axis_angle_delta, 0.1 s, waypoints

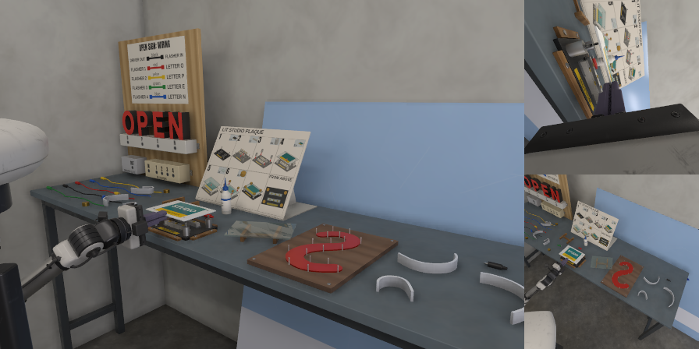R 740 -214 58, 78 -62 3, -3 2 100, 2. Base. Camera -365 -531 406, 98 3 -21, 2 -100 -2

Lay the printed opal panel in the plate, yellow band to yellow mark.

gripper: 0.0
base: 0.0 0.0 0.0
